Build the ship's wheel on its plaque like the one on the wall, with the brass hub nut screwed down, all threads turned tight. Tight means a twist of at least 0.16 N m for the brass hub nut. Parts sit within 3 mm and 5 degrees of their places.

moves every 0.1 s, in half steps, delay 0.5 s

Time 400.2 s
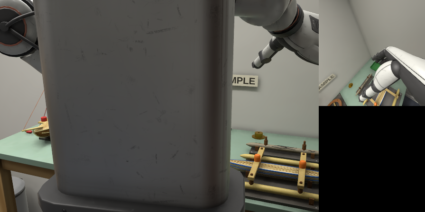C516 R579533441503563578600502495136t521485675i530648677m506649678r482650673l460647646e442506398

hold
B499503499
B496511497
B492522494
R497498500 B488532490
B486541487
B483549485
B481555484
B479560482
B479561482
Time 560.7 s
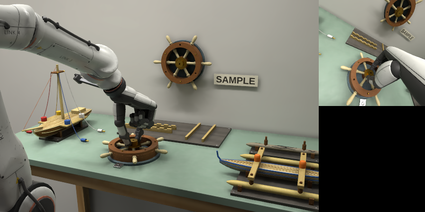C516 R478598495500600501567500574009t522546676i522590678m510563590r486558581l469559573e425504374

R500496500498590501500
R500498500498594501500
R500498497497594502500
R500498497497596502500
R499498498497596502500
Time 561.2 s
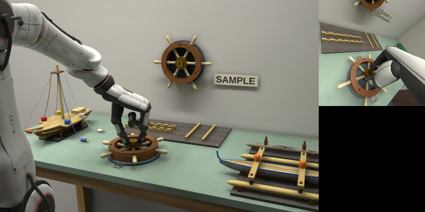C516 R478598496500600501599500516010t523546676i522589678m510564589r485560580l469560572e430503387

R499498498497596502500
R498498497498594504500
R498498497498594504500
R498498497500596503500
R498498497500596503500
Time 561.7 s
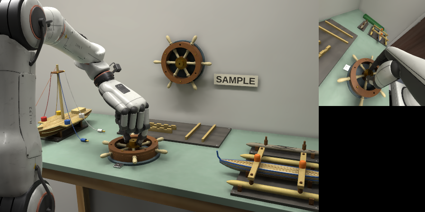C516 R478598496501600502580500440010t521545676i522589678m510564589r486561579l469560572e433505409

R498498497500596503500
R498498497500588503500
R498498497502578503500
R498498497502558503500
R499498498501538502500
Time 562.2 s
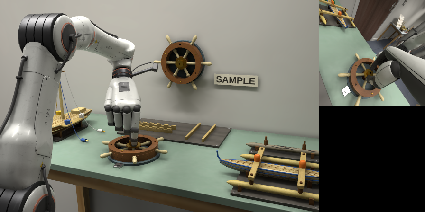C516 R478598495501600500493500400010t521545676i522589678m510564589r486561579l469560572e444515432

R497498500501518502500
hold
hold
R499498498500500500500
hold
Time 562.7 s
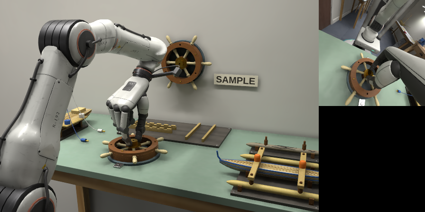C516 R478598495500600499436500423010t521545676i522588678m510564589r486561579l469560572e451517433

hold
Rt501512497
Rt501510498i501490498
R499498498502496499500t500504499i500496499
R497496500503494500500t500499500i500501500
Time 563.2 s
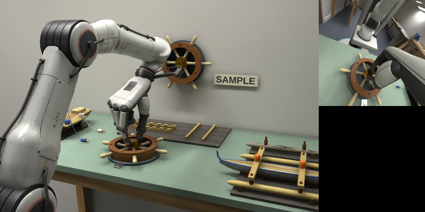C516 R478598495500600499431499428010t521545676i522588678m510564589r486561579l469560572e452517432

R496496498503492500500
R498498497502492499500t499498500i500501500
R499498498500486500500t500498500i500502500
R500498497500476500500t500495500i500505500m500500501r500500501l500500501
R500500497500458500500t500495500m500500503r500499502l500500504
R499498498500438500500m500497510r500497508l501497507
R499498498500420500500i499502500m499498512r500498505l502496508
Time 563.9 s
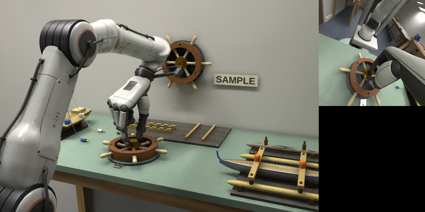C516 R478598495500600500433500426012t521543676i522590678m510564589r486561579l469560572e452517432

R499498498500408497500m500497507r500498509l501498506
R499498498500402497500t501500500m499501507r500499507l500500502
R499498498499404498500m500500503r500499506l500500503
R502498499499404498500m500501503
R502498499500404497500m500501502
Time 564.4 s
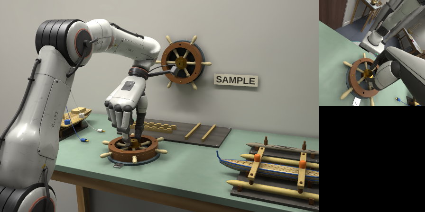C516 R478598496499600500466500406019t521537676i522595678m510561595r486559585l469558578e447516433

R499498498500404497500r500500501l501499501
R499496498502404499500
R500496497502406499500l501500501
R500498497503404498500
R499498498503404498500
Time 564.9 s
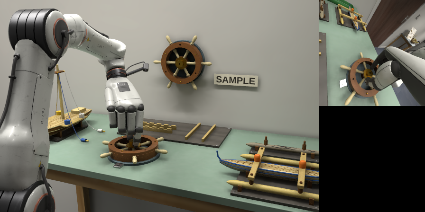C516 R478598495499600500545500411020t521537676i521597678m509561603r486557593l469556583e438510424

R498498497503404500500
R499498496503410500500
R500498497503414500500
R500498497504426499500
R502496499504442499500
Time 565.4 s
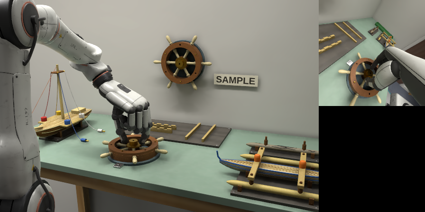C516 R478598496499600499598500480021t521537676i521597678m509561605r486557594l470555585e432503399

R500496497503452500500
R502498499504456502500
R502500499504458502500
R502498499503460500500
R502498499503460500500
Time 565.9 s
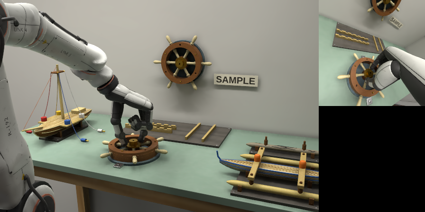C516 R477598495500600498578501562021t521537676i521597678m509561605r486557594l470556585e427504376

R502498499501460502500
R502498499501460502500
R500498500501460502500
R500500500501458502500
R503500500501454502500
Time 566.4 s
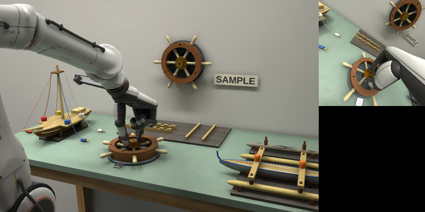C516 R477598495501600499547501588021t521537676i521597678m509561605r486557594l470556585e424504374

R503498500502454503500
R500498500502452503500
R500500500500442503500
R502500499500436503500
R502500499500444503500
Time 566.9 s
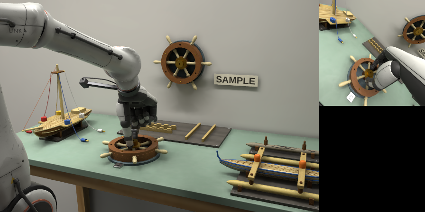C516 R478598495501600499509501600021t521537676i521597678m509561605r486557594l470556585e425503380

R502500499500460503500
R502500499498480501500
hold
hold
hold
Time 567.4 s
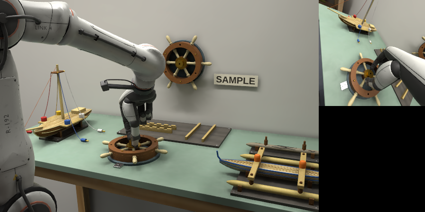C516 R478598495501600500463500593021t521537676i521597678m509561605r486557594l470556585e432503390

hold
Rt500504500i500495500
hold
Rt500504500i500495500
R499500498500502500500t500504500i500495500
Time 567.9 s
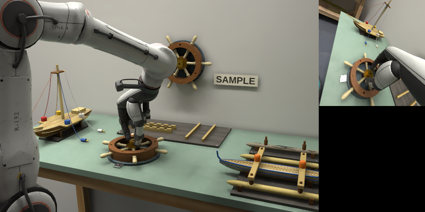C516 R478598495500600500446500584021t521537676i521597678m509561605r486557594l470556585e436503395

R499500498500504500500i500495500
R500500500500506500500t500503500i501495500m500500501
R502500499500514500500t500500499i500498500
R500500497500524500500t500507498i501492498m500500498r500500498l500500498
R499498498500544500500t501515496i502485495m500499495r500500496l501500496
R499498498500560500500t502519495i503480493r500500496
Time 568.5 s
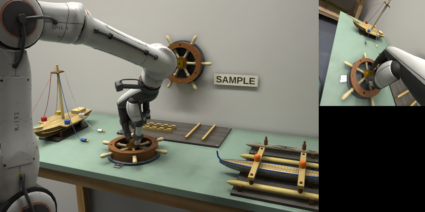C516 R478598495500600500447500585012t522543677i522590678m509562605r486557594l470556585e436503395

R499498498502562499500m500500495r500500496l501501496
R499498498502552499500t503518495i503479493m500500495r500500496l501501496
R500498497500548497500r500500496
R500498497500548497500m500500496r500501496l500501497
R499498498500544497500m500500496r500501496l500501497
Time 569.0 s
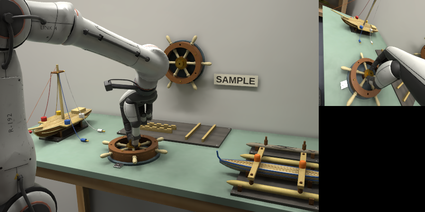C516 R478598495499600499471501596009t521545676i522588678m509561602r486557591l470556582e432503390

R499498498499540498500
R500498497499540498500m500500496r499501496l500501497
R500498497499540498500
R498498497499540498500m500501497r499501497l500501498
R498498497499542498500
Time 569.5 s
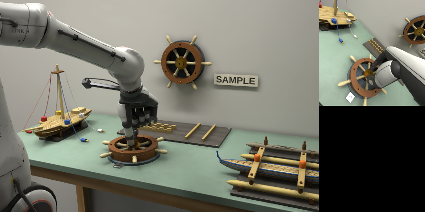C516 R478598495499600500519500598008t522545676i522588678m509561595r486558585l470557577e425503379

R500498497500544500500m500502498r500502499l500501499
R500498497500544500500
R500498497499542498500
R500498497497550500500
R500498497497564500500
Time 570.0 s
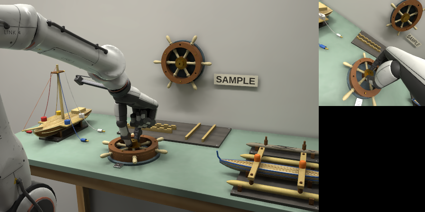C516 R478598495499600500554500584008t522546676i522589678m510562590r486559580l469559573e424504374

R500498497497576500500
R499498498497586500500
R499498498497592500500
R499498498497594500500
R499498498496598501500t500517495r500501499
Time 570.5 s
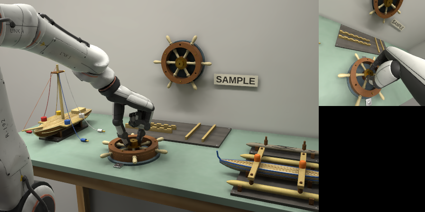C516 R478598495499600501585500553009t523546676i522589678m510564589r486560580l469560572e427503376

R499498498497596502500
R499498498497596502500
R499498498497596502500
R499498498497594502500
R499498498500586503500
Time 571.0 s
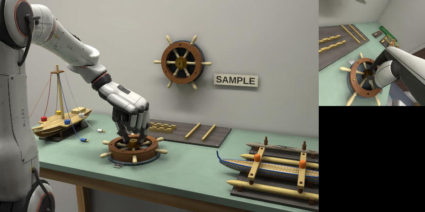C516 R478598496500600502596500473009t523546676i522589678m510564589r486560580l469560572e432503397

R499498498500580503500
R496498498500568503500
R496498498500556503500
R496498498501548502500
R499498498501542502500
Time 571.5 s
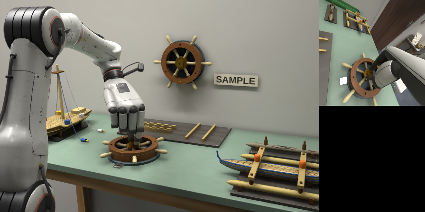C516 R478598496501600500532500405009t522546676i522589678m510564589r486561579l469560572e439512427

R497498500502538503500
R497498500502536503500t507518495
R497498500501534502500
R497498500501534502500
R497498500503534500500
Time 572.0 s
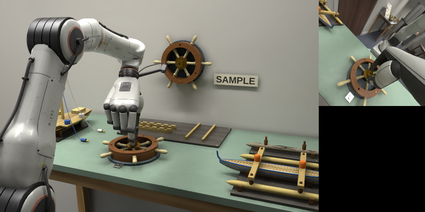C516 R478598495501600499483500401009t518545676i522588678m510564589r486561579l469560572e445516433

R500498497503532500500
R502498496503528500500
R503498498501524502500t508519495i503481494
R502498496501514502500
R502498496502506499500
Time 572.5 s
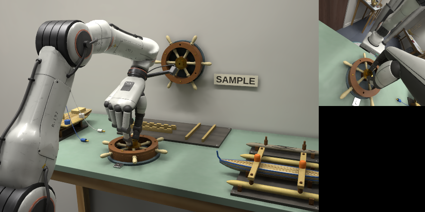C516 R478598496500600499449499414009t518545676i522587678m510564589r486561579l469560572e450517434

Rt510519495
hold
Rt510522493i502479493
R502498499500504500500t510524492i503477492
R502498499500510500500
